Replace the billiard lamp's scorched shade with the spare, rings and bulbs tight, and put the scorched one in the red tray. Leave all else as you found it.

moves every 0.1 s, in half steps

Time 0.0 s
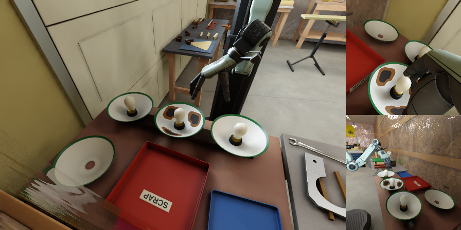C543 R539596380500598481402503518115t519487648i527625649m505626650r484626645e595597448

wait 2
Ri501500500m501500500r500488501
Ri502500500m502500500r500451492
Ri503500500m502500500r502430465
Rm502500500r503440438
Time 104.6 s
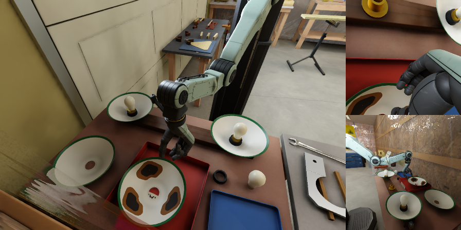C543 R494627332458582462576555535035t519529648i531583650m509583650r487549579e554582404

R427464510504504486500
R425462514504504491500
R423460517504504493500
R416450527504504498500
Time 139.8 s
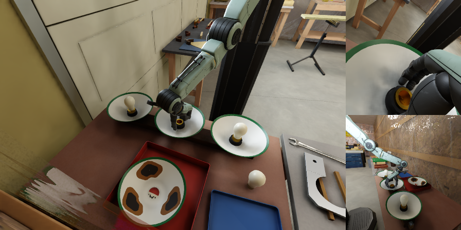C543 R508643389500600500552500585062t519515649i530596650m508597650r487549574e551546413

R500500500500450500500t500501500r500500505
R503502499500430500500
R503500499500422500500r500500502
R502500501500418500500
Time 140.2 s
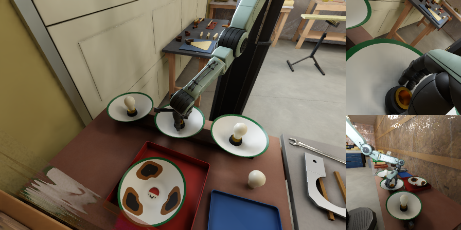C543 R508643389500600500507500600061t520516649i530596650m508597650r487549579e564557419

R499502502500414500500
R500502500499414502500
R500500500499412502500
R502500501501412503500
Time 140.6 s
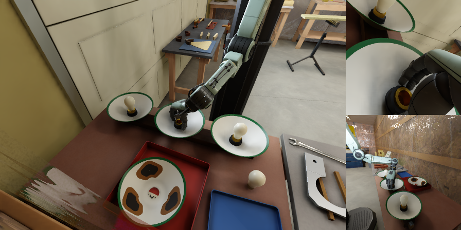C543 R508643389501600500444501583061t520516649i530596650m508597650r486549580e580569433

R502500501499414502500
R500500500499416502500
R498500499499420502500
R500502500499426502500
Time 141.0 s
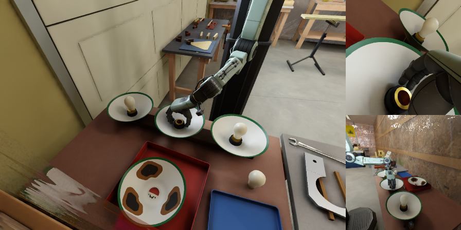C543 R508643389501600501405500533061t520516649i530596650m508597650r486549580e591575449

R500500500497432501500
R500500500497438501500
R500500500497442501500
R500500500497446501500
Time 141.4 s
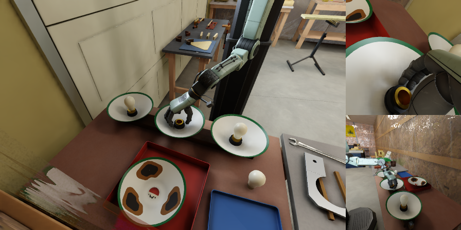C543 R509643389501600501401501484061t520516649i530596650m508597650r486549580e598576459

R497500501497450501500
R497500501499454502500
R500500500500454500500
R500500500498454499500
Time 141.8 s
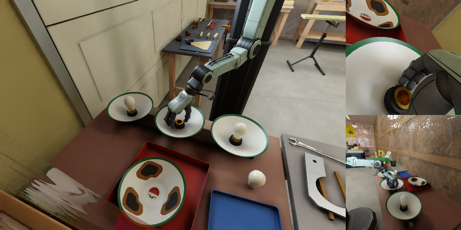C543 R508643389500600501414500449061t520516649i530596650m508597650r486549580e599576461

R500500500498454499500
R500500500500454500500
R500500500500452500500
R500500500500450500500
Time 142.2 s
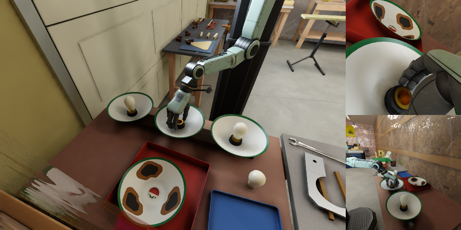C543 R508643389500600500437500422061t520516649i530596650m508597650r486549580e597576460

R500502500500448500500
R499500502500444500500
R499500502501440498500
R500500500501434498500
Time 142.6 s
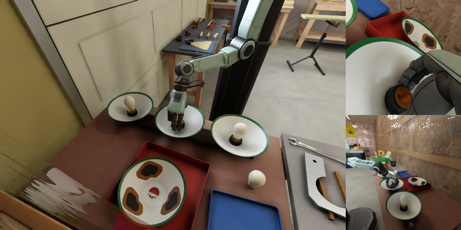C543 R508643389499600500476500403061t520516649i530596650m508597650r486549580e588575457

R500500500501428498500
R500500500501424498500
R498500499501418498500
R497500501501412498500
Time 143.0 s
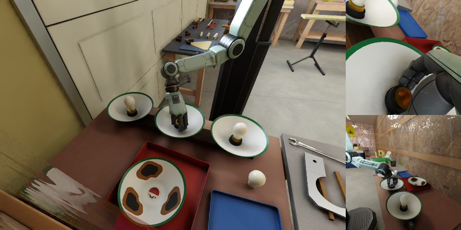C543 R508643389499600500533500406061t520516649i530596650m508597650r486549580e571570450

R499500502501412498500
R500500500501412498500
R501500498503414499500
R502498501503416499500m500499500
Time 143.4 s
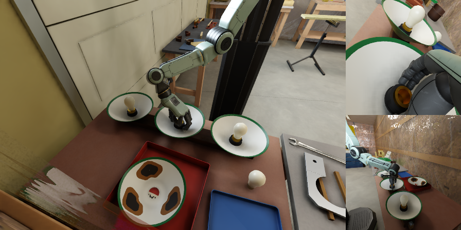C543 R508643389499600499585500447061t520516649i530596650m508597650r486549580e552559438

R502498501503422499500t500504500i500496500m500496500
R500498500503428499500t500505500i500495500m500495500
R502498501503450499500t500505500m500495500
R502498501503478499500t500504500i500495500m500495500
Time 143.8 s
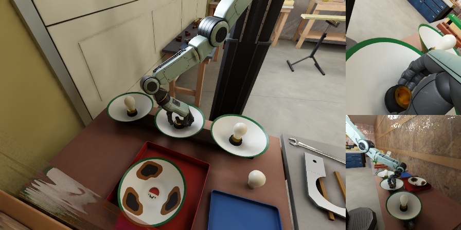C543 R508643389500600499600500495052t520520649i530592650m508592650r486549580e542547426

Rt500504500i501500500m500495500
R502500501502500501500t500504500m500495500
Rt500506499i500497499m500497499
R499500502t501516497i499491499m500493497r500500497
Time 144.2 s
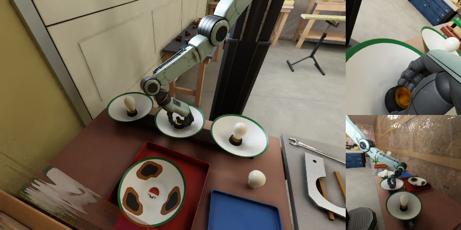C543 R508643389500600500600500498048t519522649i531591650m508589650r486549580e542546426

Rt502526494i498486498m500488496
R500500500500518500500t503527494m500487496r500500496
R500500500500546500500t503528493i499485497m500485496r500500497
R500500500500566500500r500500497
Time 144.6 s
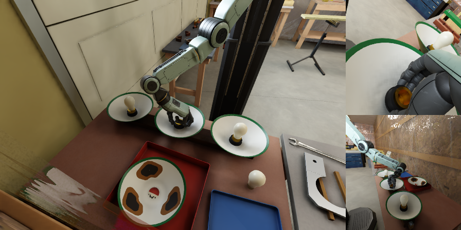C543 R508643389500600500598500481045t519524648i531589650m508588650r486549575e544550429

R499500502499576502500r500500497
R499500502501582503500r500501497
R500502500501588503500
R500502500499592502500r500501497
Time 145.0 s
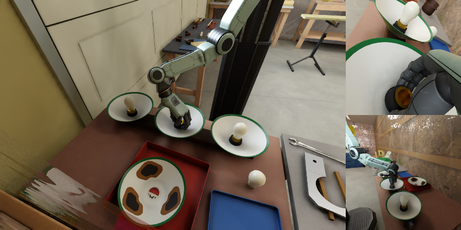C543 R508643389500600501569500427045t519524649i532588650m508588650r486550572e558563443

R499500502499592502500
R499500502499588502500r500501497
R500500500501582503500
R500500500501578503500
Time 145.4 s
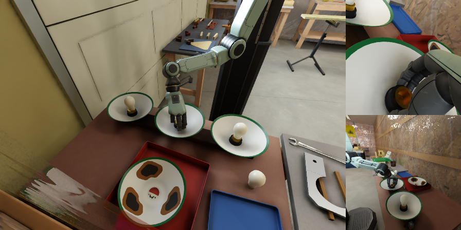C543 R508643389501600500509500400045t519524649i532588650m508588650r486551568e578572453

R499500502501574503500
R497500501501568503500
R497500501502562501500
R499500502500556500500
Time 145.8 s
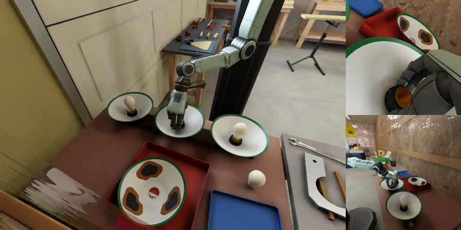C543 R508643389501600500457501409045t520524649i532588650m509588650r486551568e592575458

R499500502499552502500
R500500500501550503500
R498500499502548501500
R497500501500548500500
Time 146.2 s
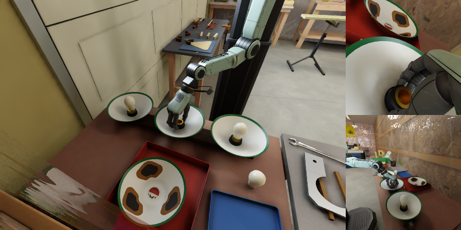C543 R508643389500600500426500432045t521524649i532588650m509588650r486551568e598576461

R497500501500546500500
R498500499500546500500
R499500502500548500500
R499500502500550500500
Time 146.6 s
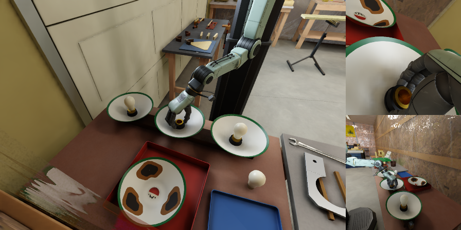C543 R508643389500600500407500463045t521524649i532588650m508588650r486551568e600576461

R497500501503550499500
R497500501503552499500
R499500502500558500500
R499500502500562500500
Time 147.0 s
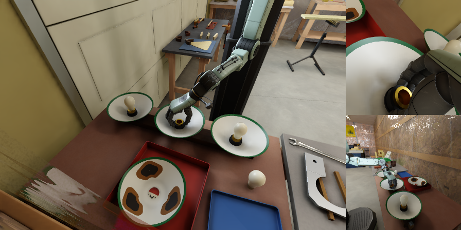C543 R508643389499600500400499503045t521523649i532588650m508587650r486551568e596576456

R499500502501568498500
R497500501501572498500
R497500501501578498500
R499500502501584498500
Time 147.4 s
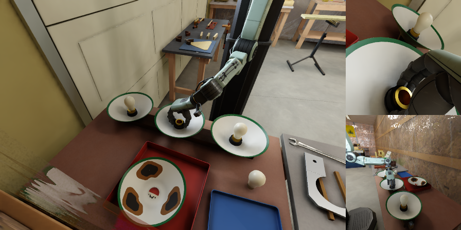C543 R508644389499600500417500555045t520523649i532587650m508587650r486551568e588573444

R499500502501588498500
R499500502501588498500
R499500502501588498500
R499500502499586497500
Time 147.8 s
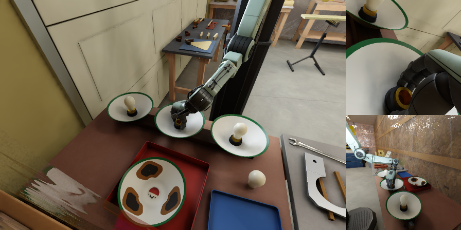C543 R508644389498600500469500595045t519523648i532587650m508587650r486551568e574565427

R499500502499584497500
R499500502499582497500t505528494i498488498m499487496r500501499
R499500502499576497500t502513498i499494499m500494498
R499500502499570497500t500499500i500499500m501500500r500499500
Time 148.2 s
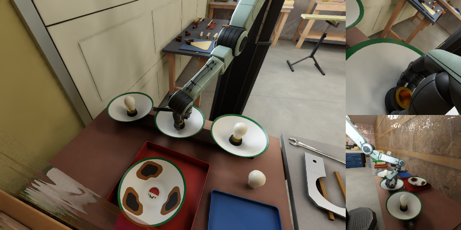C543 R508644389498600501529500596045t518523649i531587650m508587650r486552567e558552416

R499500502499550497500i500501500m501500500r500499501
R500498500498522496500t501499500m500501500
Ri500501500
R502500501t501499500i500501500m500501500
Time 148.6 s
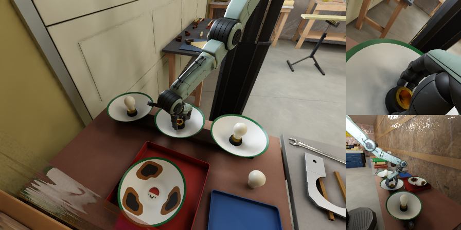C543 R508644389499600500550500587050t518520649i532589650m508590650r486551568e551546413

Rt501495500i500505500m500505500r500500501
Rt502494500i500507500m500507500r500498506
Rt502496500i499505500r500498507
Rt501499500m500502500r500498508
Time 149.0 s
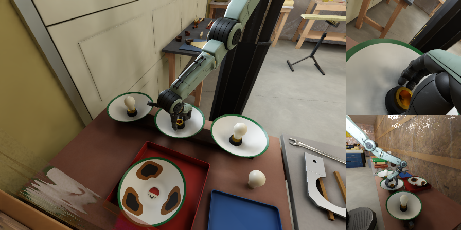C543 R508644389500600500550500587061t519515649i531595650m508596650r486549573e551546413

R500500500500480500500t500501500r500500505
R501500498500454500500r500500504
R503502499500434500500
R503500499500426500500
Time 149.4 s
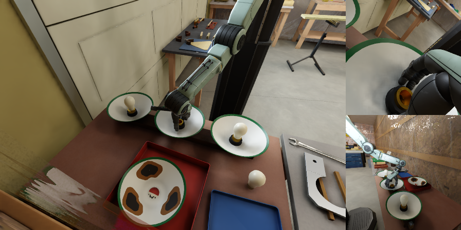C543 R508644389500600500521500598060t519516649i531595650m508596650r486548579e560553417

R502500501502420501500
R500500500501416503500
R500502500499414502500
R500502500500414500500
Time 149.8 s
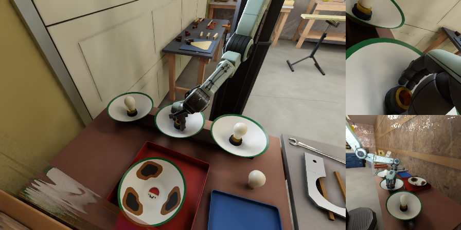C543 R508644389500600500460500591060t519516649i531595650m508596650r486548579e576566429

R502500501500414500500
R502500501499414502500
R500500500499416502500
R500500500499420502500
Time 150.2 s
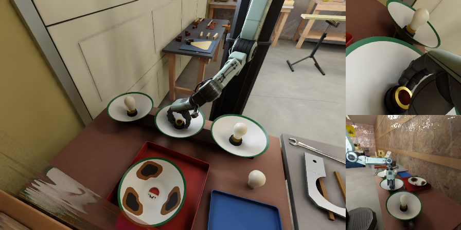C543 R508644389501600501412500548060t519516649i531595650m508596650r486548579e589573445

R500500500497426501500
R500502500497432501500
R498500499497438501500
R500500500499442502500
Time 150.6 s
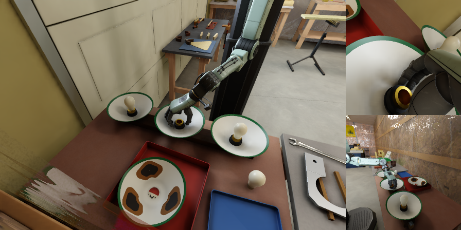C543 R508644389501600501400501497060t519516649i531595650m508596650r486548579e596576457

R500500500499446502500
R500500500497448501500
R500500500498452499500
R500500500498454499500
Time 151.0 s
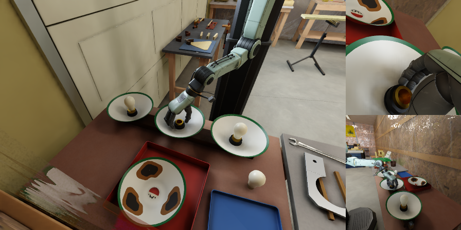C543 R508644390500600501409500458060t519516649i531595650m508596650r486548579e599576461

R498500499498454499500
R498500499500454500500
R500500500499454502500
R500500500500452500500
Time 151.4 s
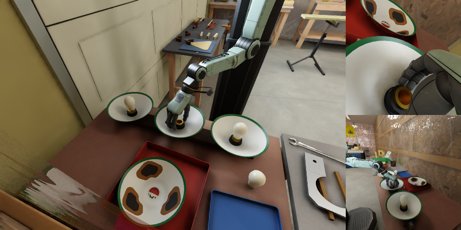C543 R508644389499600500430500429060t519516649i531595650m508596650r486548579e598576461

R502500501500450500500
R500500500500448500500
R497500501501446498500
R499500502501440498500
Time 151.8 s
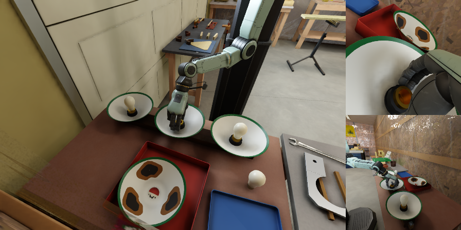C543 R508644389499600501463500407060t519516649i531595650m508596650r486548579e591575458

R500500500499434497500
R500500500499430497500
R500500500500426500500
R500502500501418498500
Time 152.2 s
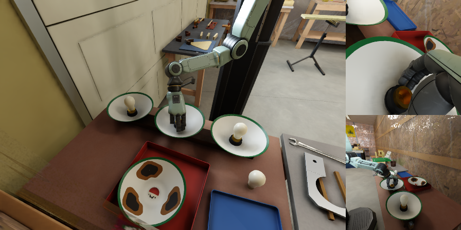C543 R508644389499600500515500401060t519516649i531595650m508596650r486548579e577572453

R500500500501414498500
R497498501503412499500
R499500502503410499500
R500500500503412499500
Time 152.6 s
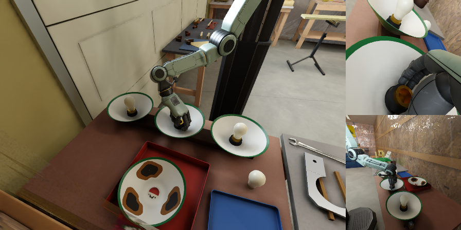C543 R508644389499600499574500432060t519516649i531595650m508596650r486548579e557563442

R500500500503416499500t500501500i500499500m500499500
R503498499503422499500t500504500i500496500m500495500
R502498501503430499500t500505500i500495500m500494500
R502498501503454499500t500505500i500495500m500494500
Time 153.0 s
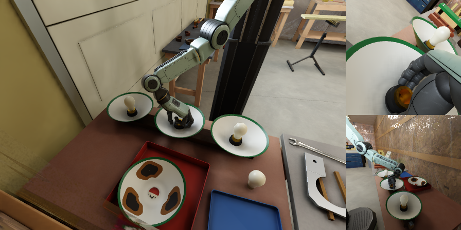C543 R508644389500600499599500485054t520519649i531592650m508592650r486548579e544550429

R502498501503482499500t500504500i500495500m500494500
R502500501503496499500t500504500i500499500m500499499
Rt500506500i500498500m500497499
Rt501516497i499493498m500492497r500500497
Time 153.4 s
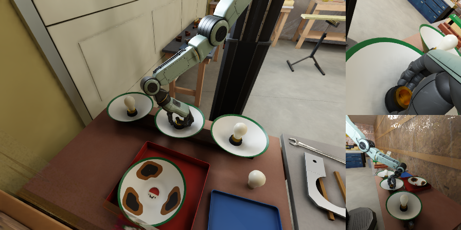C543 R508644389500600500600500493049t519522649i531590650m508590650r486548579e542546426

Rt502526494i499487497m500486496r500500496
R500500500500520500500t502527494i499487498m499486496
R500500500500548500500t502528494i499485498m499484496r500500497
R499500502499566502500r500500497
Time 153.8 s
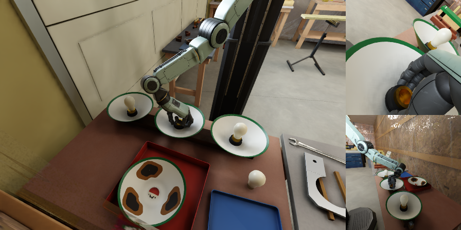C543 R508644389500600500597500476045t520524649i531588650m508588650r486548575e545551430

R499500502499576502500t502527493i498486497r500500497
R500500500500584500500r500501497
R500502500500588500500r500501497
R497502501499590502500
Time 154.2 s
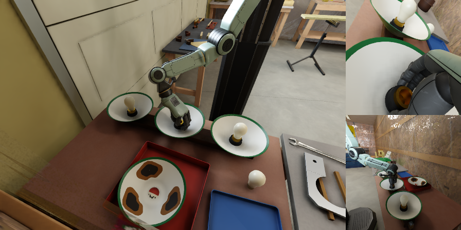C543 R508644389501600501565500424045t520523649i531588650m508588650r486549571e559564444

R499500502501590503500t502528493r500501497
R499500502501586503500
R497500501499582502500
R497500501501576503500r500502499
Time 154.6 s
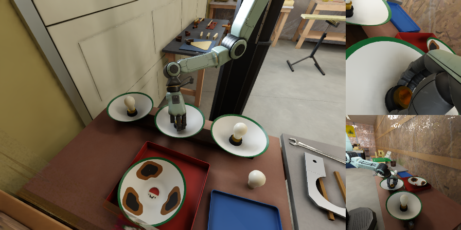C543 R508644389501600500505500400045t520523649i531588650m508588650r486550568e579573453

R499500502501570503500
R499500502501566503500
R497500501501560503500
R497500501501554503500
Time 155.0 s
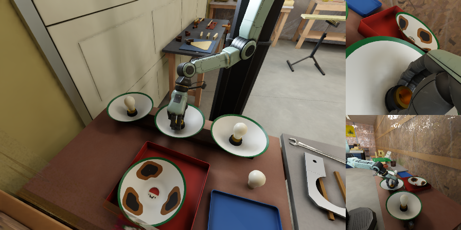C543 R508644389500600500456500410045t521523649i531588650m508588650r486552568e593576458

R499500502500552500500
R497500501500550500500
R497500501502548501500
R499500502502546501500
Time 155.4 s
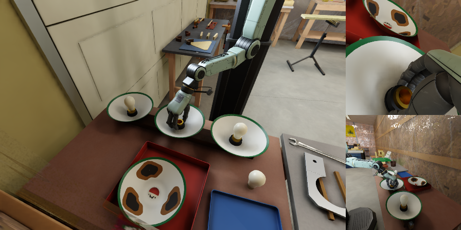C543 R508644389500600500425500434045t521523649i531588650m508587650r486552568e598576461

R499500502502546501500
R499500502500546500500t499528493m500486496
R499500502500546500500
R499500502502548501500
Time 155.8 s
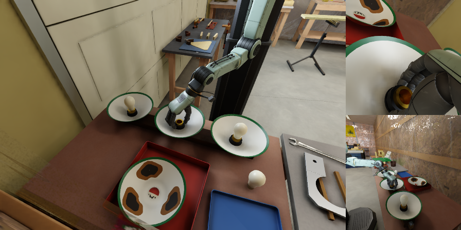C543 R508644389500600500407500464045t520523649i531588650m508587650r486552568e599576461

R499500502502552501500
R498500503501554498500
R498500503501558498500
R498500503501562498500
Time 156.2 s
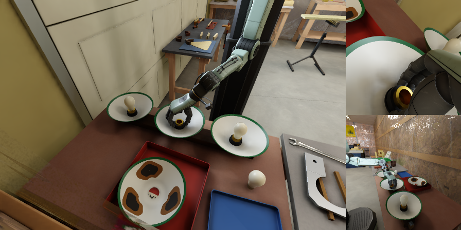C543 R508644389500600500400500505045t520523649i531587650m508587650r486552568e596576456

R498500503501568498500
R499500502503574499500
R499500502503578499500
R498500503501582498500
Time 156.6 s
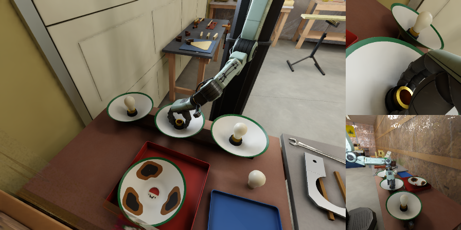C543 R508644389499600500417499556045t519522649i531587650m508587650r486552568e588573444

R501500503501586498500
R501500503501588498500
R501500503502588497500
R501500503500586496500
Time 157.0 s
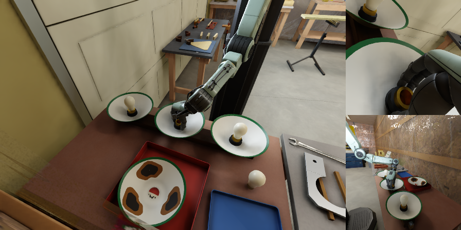C543 R508644389498600500469500595045t517522648i531586650m508587650r486552568e574565427

R501500503499584497500t504529493
R502500501499580497500t504525495i499490498m500488497
R502500501500574496500t502510499i500496500m500495499
R502500501499566497500t500499500i499500500m500499500
